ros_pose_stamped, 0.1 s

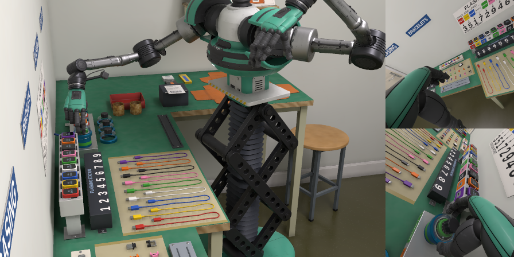R 570 -177 903, 0 -1 -100, 38 92 -1, 60, tips 15 9 124, 24 84 126, 6 84 126, -10 40 66, -21 39 60. L 237 476 1279, 0 0 -100, -100 0 0, 96, tips 15 12 123, 21 -106 124, 4 -106 125, -13 -107 122, -28 -104 102. Base. Camera 1032 1516 1634, -44 -81 -39, -88 48 0
right_pose: {position: {x: 0.5705, y: -0.1771, z: 0.9034}, orientation: {x: 0.194, y: 0.981, z: -0.003, w: 0.003}}
right_gripper: {position: 0.0598}
right_thumb: {thumb_x: 0.0147, thumb_y: 0.0092, thumb_z: 0.1245}
right_index: {index_x: 0.0236, index_y: 0.0838, index_z: 0.1256}
right_middle: {middle_x: 0.0060, middle_y: 0.0841, middle_z: 0.1257}
right_ring: {ring_x: -0.0100, ring_y: 0.0400, ring_z: 0.0656}
right_little: {little_x: -0.0212, little_y: 0.0393, little_z: 0.0596}
left_pose: {position: {x: 0.2367, y: 0.4761, z: 1.2788}, orientation: {x: 0.708, y: -0.707, z: 0.000, w: 0.001}}
left_gripper: {position: 0.0960}
left_thumb: {thumb_x: 0.0151, thumb_y: 0.0120, thumb_z: 0.1231}
left_index: {index_x: 0.0211, index_y: -0.1057, index_z: 0.1242}
left_middle: {middle_x: 0.0040, middle_y: -0.1062, middle_z: 0.1253}
left_ring: {ring_x: -0.0125, ring_y: -0.1069, ring_z: 0.1216}
left_little: {little_x: -0.0281, little_y: -0.1044, little_z: 0.1022}
base: {forward: 0.0000, left: 0.0000, turn_left: 0.000}

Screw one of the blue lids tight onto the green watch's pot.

right_pose: {position: {x: 0.5704, y: -0.1780, z: 0.9038}, orientation: {x: 0.190, y: 0.982, z: -0.001, w: -0.001}}
right_gripper: {position: 0.0593}
right_thumb: {thumb_x: 0.0148, thumb_y: 0.0090, thumb_z: 0.1245}
right_index: {index_x: 0.0236, index_y: 0.0845, index_z: 0.1256}
right_middle: {middle_x: 0.0060, middle_y: 0.0838, middle_z: 0.1257}
right_ring: {ring_x: -0.0101, ring_y: 0.0400, ring_z: 0.0657}
right_little: {little_x: -0.0209, little_y: 0.0393, little_z: 0.0596}
left_pose: {position: {x: 0.2360, y: 0.4758, z: 1.2790}, orientation: {x: 0.708, y: -0.707, z: 0.000, w: 0.001}}
base: {forward: -0.0001, left: 0.0001, turn_left: 0.000}
